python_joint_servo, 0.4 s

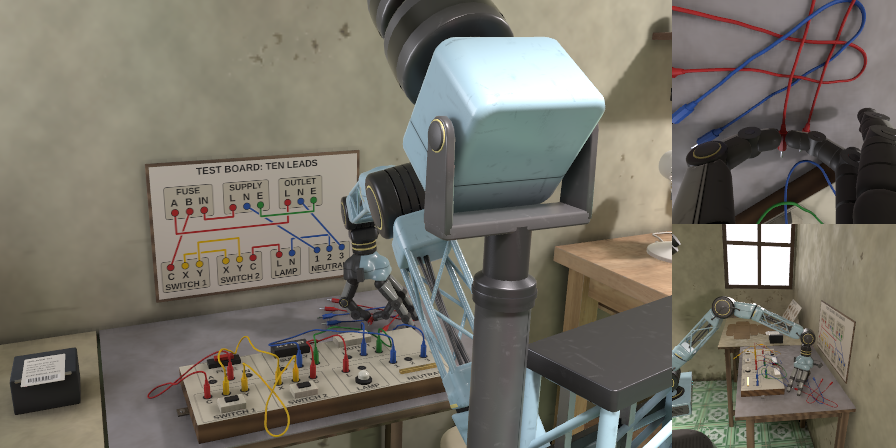R joints 2 37 -22 78 7 71 116, 767 -232 844, -9 -8 -99, -75 -65 12, 4, tips 0 -16 158, 30 103 173, 0 12 160, -30 102 173. Torso joints 238. Camera -469 645 1519, 82 -51 -27, -53 -85 0
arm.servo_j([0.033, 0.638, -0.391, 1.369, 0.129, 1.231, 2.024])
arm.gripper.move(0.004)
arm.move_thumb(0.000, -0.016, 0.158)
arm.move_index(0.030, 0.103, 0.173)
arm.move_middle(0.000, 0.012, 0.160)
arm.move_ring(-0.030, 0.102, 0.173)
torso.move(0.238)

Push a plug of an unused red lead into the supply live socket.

arm.servo_j([0.032, 0.628, -0.395, 1.349, 0.126, 1.261, 2.024])
arm.gripper.move(0.000)
arm.move_thumb(0.000, -0.007, 0.153)
arm.move_index(0.030, 0.099, 0.174)
arm.move_middle(0.000, -0.002, 0.152)
arm.move_ring(-0.030, 0.096, 0.176)
